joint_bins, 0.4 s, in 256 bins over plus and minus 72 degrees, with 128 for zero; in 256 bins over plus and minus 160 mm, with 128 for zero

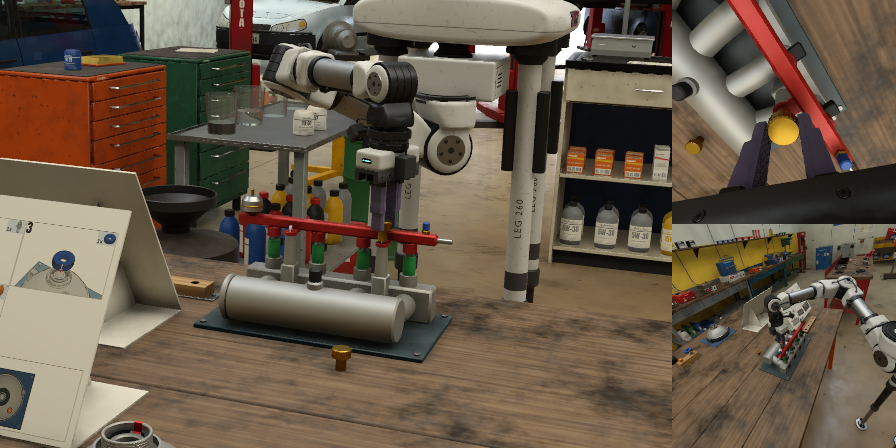R joints 54 114 -83 104 -65 91 162, 707 15 177, -1 0 -100, -93 36 0, 26. Torso joints 628. Base. Camera 2263 427 575, -92 -29 -24, -31 95 4

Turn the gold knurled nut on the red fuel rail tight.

128 128 128 128 128 128 128 96 128 128 128 128
